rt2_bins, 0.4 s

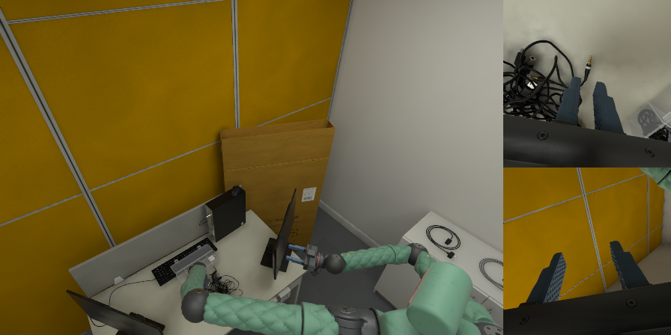R 421 447 551, 14 99 3, -99 14 0, 55. L 424 924 70, 0 0 -100, 33 94 0, 17. Camera -384 524 1702, 77 11 -63, 14 -99 1

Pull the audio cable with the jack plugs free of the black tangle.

0 128 129 128 128 128 128 128 128 129 98 128 128 129 216
